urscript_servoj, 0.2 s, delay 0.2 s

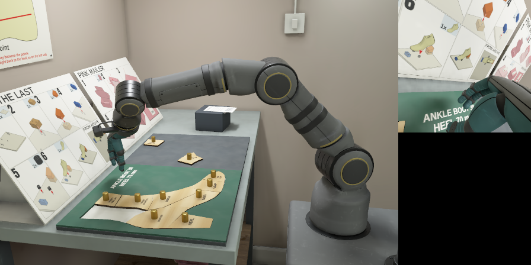R joints -21 33 -9 69 -30 62 72, 605 57 887, -1 0 -100, 68 -73 -1, 32, tips 13 17 105, 20 61 106, 6 61 105. Torso joints 386. Base. Camera 179 843 1244, 25 -92 -31, -97 -25 -3
servoj([-0.3653, 0.5796, -0.1596, 1.2095, -0.5298, 1.0846, 1.2509])
rq_move(154)
set_thumb([0.013, 0.017, 0.105])
set_index([0.020, 0.061, 0.106])
set_middle([0.006, 0.061, 0.105])
set_torso([0.386])
set_base([0.000, 0.000, 0.0000])

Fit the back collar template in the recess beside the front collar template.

servoj([-0.1061, 0.5446, -0.1585, 1.2601, -0.4362, 0.9019, 0.9408])
rq_move(153)
set_thumb([0.013, 0.016, 0.105])
